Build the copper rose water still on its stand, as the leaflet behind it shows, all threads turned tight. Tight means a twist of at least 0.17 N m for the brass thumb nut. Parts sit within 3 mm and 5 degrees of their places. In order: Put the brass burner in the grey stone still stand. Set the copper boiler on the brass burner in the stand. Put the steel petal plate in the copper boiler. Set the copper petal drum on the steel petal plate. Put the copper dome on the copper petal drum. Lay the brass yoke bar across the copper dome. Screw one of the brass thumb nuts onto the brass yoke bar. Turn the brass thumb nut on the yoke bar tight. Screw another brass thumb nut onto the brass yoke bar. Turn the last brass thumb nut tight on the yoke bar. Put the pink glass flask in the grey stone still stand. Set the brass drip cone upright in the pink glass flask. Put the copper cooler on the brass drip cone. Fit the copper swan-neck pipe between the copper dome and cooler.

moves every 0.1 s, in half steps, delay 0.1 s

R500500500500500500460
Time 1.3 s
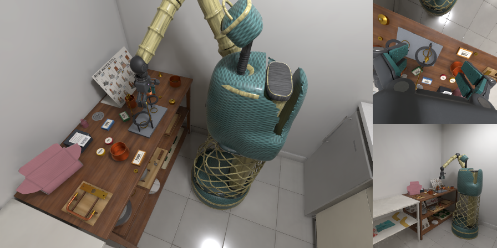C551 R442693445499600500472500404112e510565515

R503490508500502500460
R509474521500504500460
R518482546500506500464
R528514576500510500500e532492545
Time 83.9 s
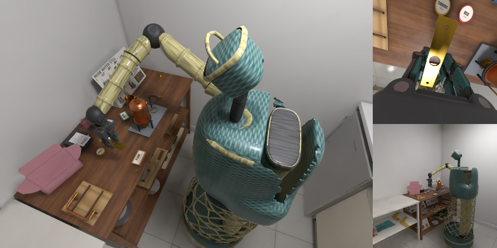C551 R393725398500600500538501593036e459621483

R541438585e578470570
R541438585e579474566
R539438587e581476562
R539436587e584480559
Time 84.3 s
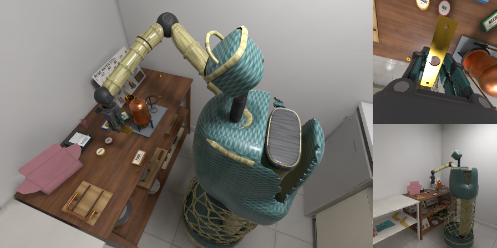C551 R402712416500600500538501593036e476614498

R539438585e585484558
R539438585e586488554
R539438585e586490549
R539438585e587494548
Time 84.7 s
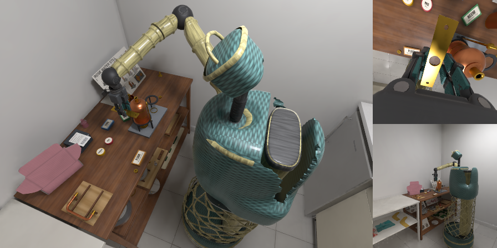C551 R411699434499600499538501593036e495611511

R539440585e585500545
R539454585e582506542
R537472579e574512536
R525502555e545518527
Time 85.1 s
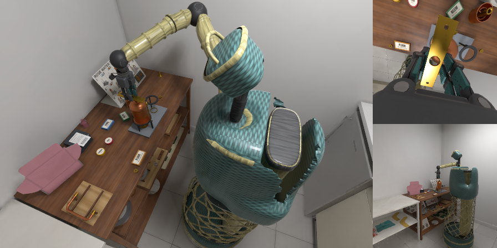C551 R420689453500600499538501593036e514611522

R511528526
R501532507
R497520501
R500508500
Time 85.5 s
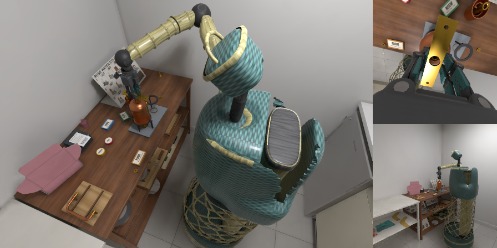C551 R422694458500600500538500593036e519615526

R503504499
R501502498500502500500
hold
hold
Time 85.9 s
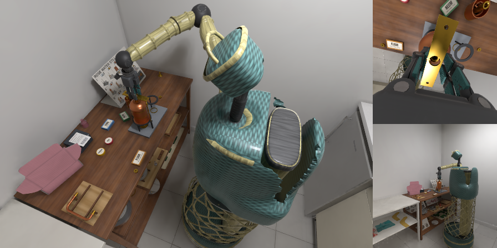C551 R422695458500600500539500592036e519615526

hold
hold
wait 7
R499502497
R499508497500498500500
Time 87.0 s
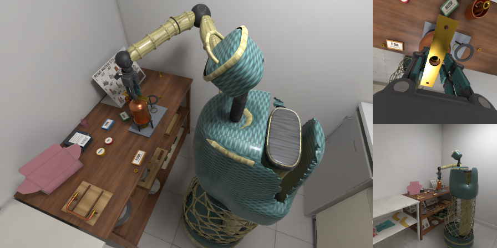C551 R422695458500600500539500592036e519615526

R499510497
R498510499
R500508500
R501506498
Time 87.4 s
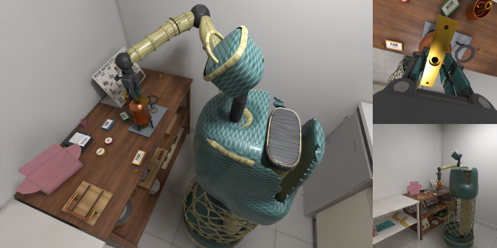C551 R422697458500600500538500593036e518616526

hold
R501500498
hold
hold
R500502500
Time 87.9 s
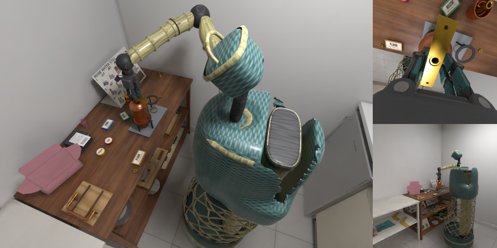C551 R422698458500600500538500593036e518616526

R500504500
R500506500
R500506500
R501512498
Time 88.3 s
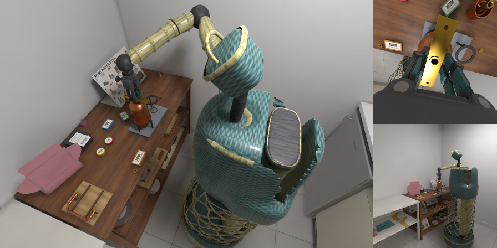C551 R422700458500600500538500593036e518616526

R501516498
R501516498e498514506
R500516500e495512502
R500510500e497506501
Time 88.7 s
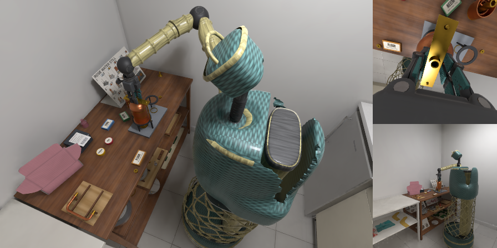C551 R422703458500600500538500593036e517618526

hold
hold
R499504497500500500516
hold
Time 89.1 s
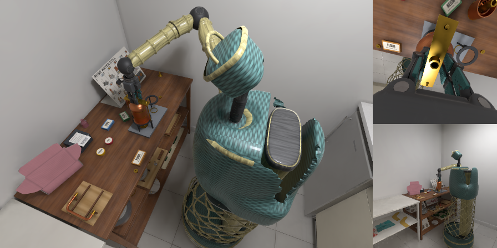C551 R422704458500600500538500593037e517619526

hold
R500500500
R501482498500504500500
R501456496500508500500
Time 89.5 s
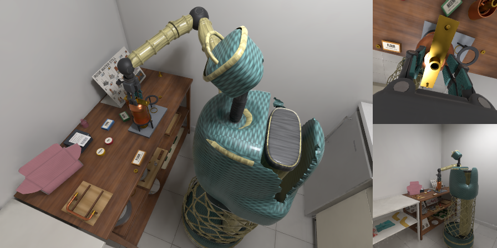C551 R422703458500600500539500592052e517618526

R499436480500516500506
R498428456500526500500e491458475
R498450430503534499500e471454465
R498490409503538499500e449460456
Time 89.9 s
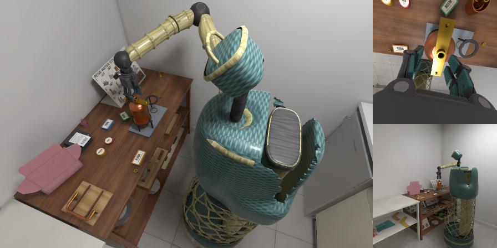C551 R422690450500600500555500584058e515610521

R496522397500536500500e436466451
R495536395498536499500e429470446
R497540393498536499500e426474442
R499542394500534500500e426478438
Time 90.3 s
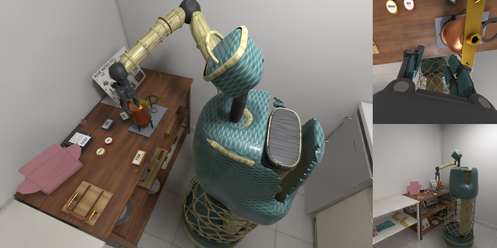C551 R421696430500600500574499568058e504604513

R499542394500534500500e424478431
R497542393499534502500e424480426
R497542393499534502500e426482421
R497544393497534501500e427484415
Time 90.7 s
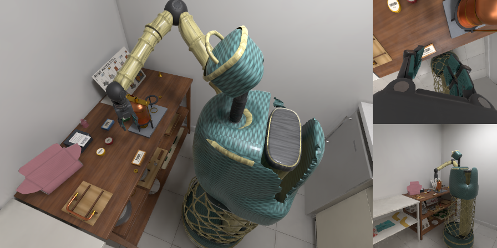C551 R420705407500600501588499547058e487599498

R497546395497534501500e430488412
R497550400499534502500e431494408
R499560407500534500500e431504408
R497572417498534499500e432512410
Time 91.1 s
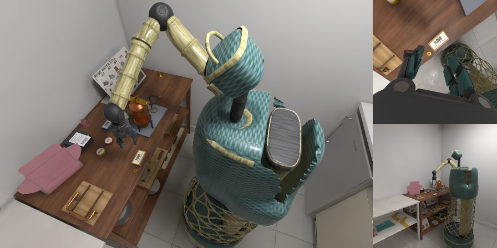C551 R420715385500600501597500522058e472596478

R496588434497532501500e438520419
R498600452499528502500e441532427
R499606470499524502500e447540440
R500608485497520501500e453544451
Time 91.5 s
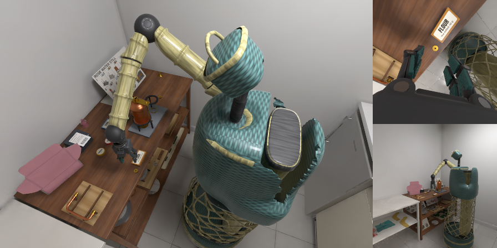C551 R419737372501600501600499498058e455603456

R501596496497516501500e461542463
R500574500499512502500e470534473
R500550500499508502500
R500532500
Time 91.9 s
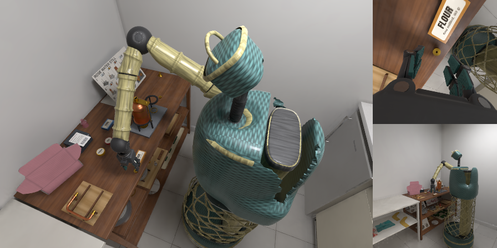C551 R419753371500600500599500488058e449609450

R499518502500502500500
R500508500
R501504498
hold
